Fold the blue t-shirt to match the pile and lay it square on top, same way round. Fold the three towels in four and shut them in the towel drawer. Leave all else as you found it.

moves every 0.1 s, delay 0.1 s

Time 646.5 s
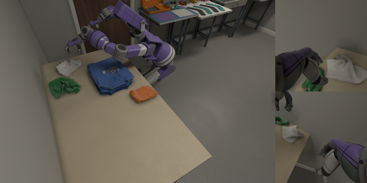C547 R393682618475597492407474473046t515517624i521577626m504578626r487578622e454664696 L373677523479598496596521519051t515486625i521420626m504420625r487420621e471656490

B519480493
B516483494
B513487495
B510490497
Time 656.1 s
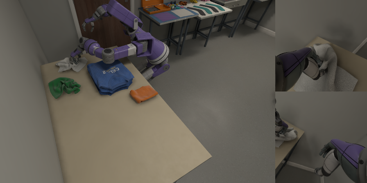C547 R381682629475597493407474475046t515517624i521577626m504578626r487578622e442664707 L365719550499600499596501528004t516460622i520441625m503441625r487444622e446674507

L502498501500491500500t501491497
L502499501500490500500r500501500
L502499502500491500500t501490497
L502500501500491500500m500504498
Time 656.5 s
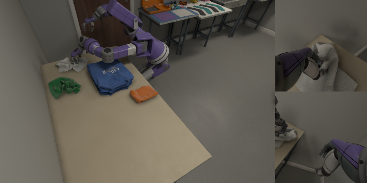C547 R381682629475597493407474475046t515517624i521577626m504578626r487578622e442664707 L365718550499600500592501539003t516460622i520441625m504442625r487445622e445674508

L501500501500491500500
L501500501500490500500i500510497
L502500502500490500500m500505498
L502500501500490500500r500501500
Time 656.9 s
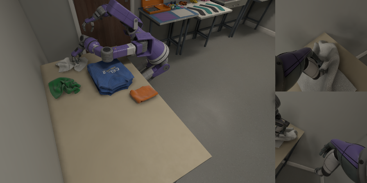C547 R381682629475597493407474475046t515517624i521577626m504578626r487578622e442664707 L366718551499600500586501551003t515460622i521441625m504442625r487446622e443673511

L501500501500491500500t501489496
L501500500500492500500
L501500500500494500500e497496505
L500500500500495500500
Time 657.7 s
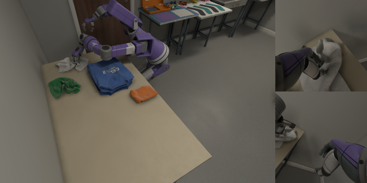C547 R381682629475597493407474475046t515517624i521577626m504578626r487578622e442664707 L367718551499600500575501566003t515460622i521441625m504442625r487446622e441673515

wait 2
L499500500500499500500
L498500501499497500500
L497500502499495500500
L497500502500494500500
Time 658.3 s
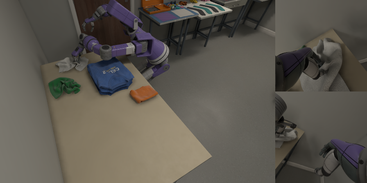C547 R381682629475597493407474475046t515517624i521577626m504578626r487578622e442664707 L366718551499600499573502568003t515460622i521441625m504442625r487446622e441672516

L495500502500493500500
L494500503500491500500
L494500504500490500500
L494500503500490500500
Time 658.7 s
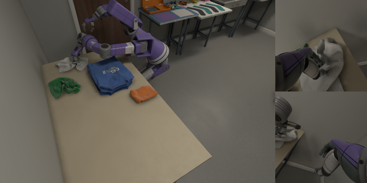C547 R381682629475597493407474475046t515517624i521577626m504578626r487578622e442664707 L364718552499600499565501576003t514460622i521442625m504442625r487446622e439673521

L494499503499490500500
L494499503499491500500
L495500503500492500500
L496500502500493500500
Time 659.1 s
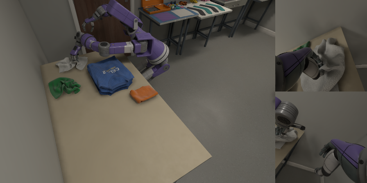C547 R381682629475597493407474475046t515517624i521577626m504578626r487578622e442664707 L362718553500600498554502584003t514460622i521442625m504442625r487446622e436673528

L497500502500495500500
L497500501500497500500
L498500500500498500500
hold
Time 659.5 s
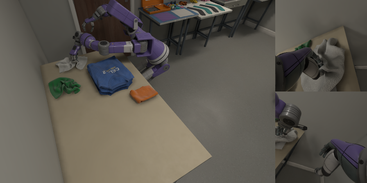C547 R381682629475597493407474475046t515517624i521577626m504578626r487578622e442664707 L361718554500600499549501587003t514460622i521442625m504442625r487446622e435673533

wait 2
L500500500
hold
B499500500
hold
B498499501
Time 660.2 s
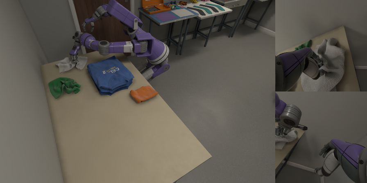C547 R381682629475597493407474475046t515517624i521577626m504578626r487578622e442664707 L361718554500600499548501588003t514460622i521442625m504442625r487446622e435673533

B497498501
B497498501
B497498501
Lr500501500 B496498502
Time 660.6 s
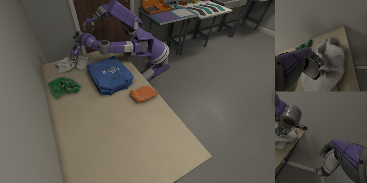C547 R382682630475597493407474475046t515517624i521577626m504578626r487578622e443664707 L362718555500600499548501588003t514460622i521442625m504442625r487446622e436673534

B495497502
B495497502
B494497502
B494497502
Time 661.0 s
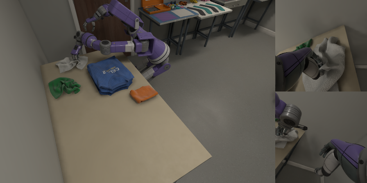C547 R383682630475597493407474475046t515517624i521577626m504578626r487578622e444664708 L363718555500600499548501588003t514460622i521442625m504442625r487447622e438673535

B493496502
B492496503
B492495503
B492495503
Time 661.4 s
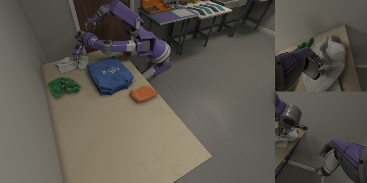C547 R386682632475597492407474474046t515517624i521577626m504578626r487578622e445664710 L366718556500600498547501588003t514460622i521442625m504442625r487447622e440673536

B491495503
B491495503
B490495504
B490495504
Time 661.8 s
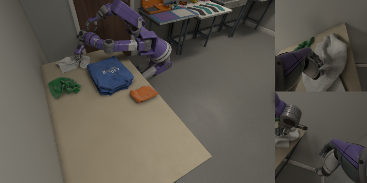C547 R389682633475597492407474473046t515517624i521577626m504578626r487578622e447664712 L370718558500600499546501589003t514460622i521442625m504442625r487447622e444673539

B489494504
B489494504
B488493504
B488493504
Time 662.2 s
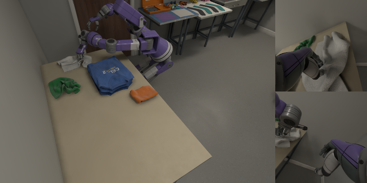C547 R392682635475597492408474472046t515517624i521577626m504578626r487578622e450664715 L374718560500600499545501589003t514460622i521442625m504442625r487447622e448673541

B488493504
B487493505
B487493505
B487493505
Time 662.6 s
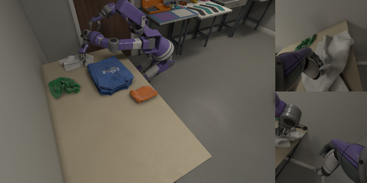C547 R395682637475597492408474471046t515517624i521577626m504578626r487578622e453664718 L378718561500600499544501590003t514460622i521442625m504442625r487447622e453673544

B487493504
B486492505
B486492505
B485492505
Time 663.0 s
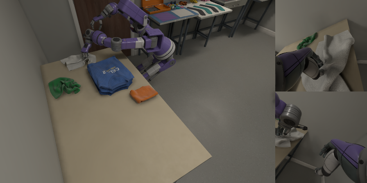C547 R399682640475597491408474470046t515517624i521577626m504578626r487578622e456664721 L383718564500600499543501590003t514460622i521442625m504442625r487447622e459673547

B485492505
B485492506
B485492506
B485491505
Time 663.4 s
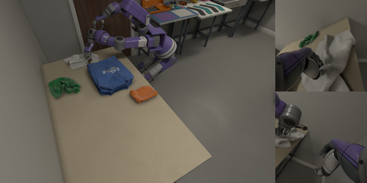C547 R404682643475597491409474468046t515517624i521577626m504578626r487578622e459664725 L389718566500600499541501591003t514460622i521442625m504442625r487447622e465673551

B484491505
B484491506
B484491506
B484491506
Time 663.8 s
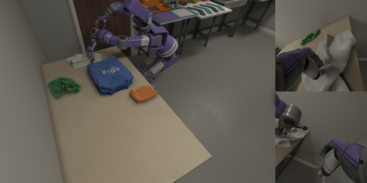C547 R409682646476597490409474467046t515517624i521577626m504578626r487578622e462664729 L396718570500600499540501592003t514460622i521442625m504442625r487447622e471673555

B484491506
B483491506
B483491506
B484491505
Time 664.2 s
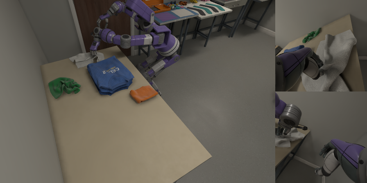C547 R414682650476597490410474465046t515517624i521577626m504578626r487578622e466664733 L402718573500600499538501592003t514460622i521442625m504442625r487447622e477673560

B484491506
B484491506
B484491506
B484491505
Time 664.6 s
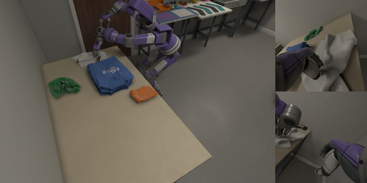C547 R419682653476597490411474464046t515517624i521577626m504578626r487578622e469664737 L408718576500600499537501593003t514460622i521442625m504442625r487447622e483673564

B483491506
B483491506
B484491506
B484491506
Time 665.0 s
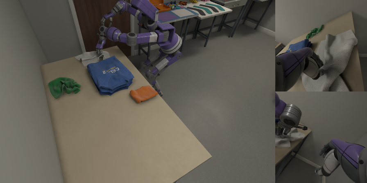C547 R424682657476597489411474462046t515517624i521577626m504578626r487578622e472664742 L414718580500600499535501594003t514460622i521442625m504442625r487447622e490673569

B484491506
B484491506
B485492505
B484492505
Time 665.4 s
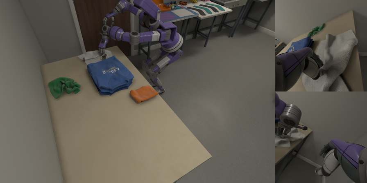C547 R428682660476597489412474461046t515517624i521577626m504578626r487578622e475664746 L420718583500600499534501594003t514460622i521442625m504442625r487447622e496673574

B484491505
B485491506
B486492506
B486492505
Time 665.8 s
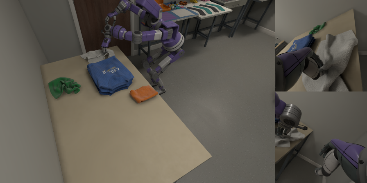C547 R432682664477597488412474459046t515517624i521577626m504578626r487578622e479664750 L425718587500600498532501595003t513460622i521442625m504442625r487447622e501673578

B486492505
B486492505
B486493505
B486493504
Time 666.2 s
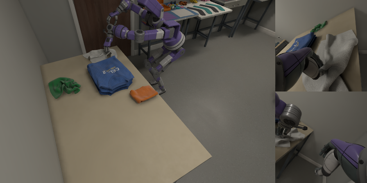C547 R436682667477597488413474458046t515517624i521577626m504578626r487578622e481664754 L430718590500600499531501595003t513460622i521442625m504442625r487447622e506673583

B487493504
B487493505
B488493505
B488493504
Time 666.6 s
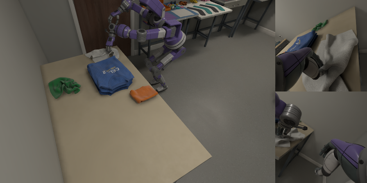C547 R439682670477597488414474457046t515517624i521577626m504578626r487578622e484664758 L434718592500600499530501595003t513460622i521442625m504442625r487447622e511673587

B489494504
B489494504
B489494504
B489494504
